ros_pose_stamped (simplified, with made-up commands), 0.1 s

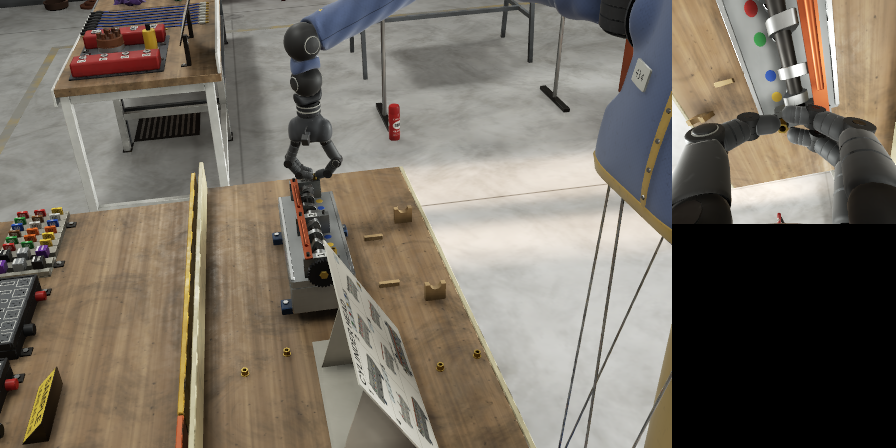R 689 -610 174, 0 0 -100, 94 -34 0, 4, tips 0 -16 160, 15 7 157, -15 15 161. Base. Camera 873 1090 1081, -12 -84 -52, -98 17 -5
pose: {position: {x: 0.6886, y: -0.6099, z: 0.1735}, orientation: {x: 0.819, y: 0.573, z: 0.000, w: 0.003}}
gripper: {position: 0.0045}
thumb: {thumb_x: 0.0000, thumb_y: -0.0160, thumb_z: 0.1596}
index: {index_x: 0.0152, index_y: 0.0068, index_z: 0.1573}
middle: {middle_x: -0.0152, middle_y: 0.0152, middle_z: 0.1609}
base: {forward: 0.0000, left: 0.0000, turn_left: 0.000}

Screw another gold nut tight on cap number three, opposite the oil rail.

pose: {position: {x: 0.6851, y: -0.6097, z: 0.1733}, orientation: {x: 0.681, y: 0.733, z: 0.000, w: 0.002}}
gripper: {position: 0.0119}
thumb: {thumb_x: 0.0000, thumb_y: -0.0190, thumb_z: 0.1597}
index: {index_x: 0.0152, index_y: 0.0133, index_z: 0.1583}
middle: {middle_x: -0.0152, middle_y: 0.0171, middle_z: 0.1609}
base: {forward: 0.0000, left: 0.0001, turn_left: 0.000}
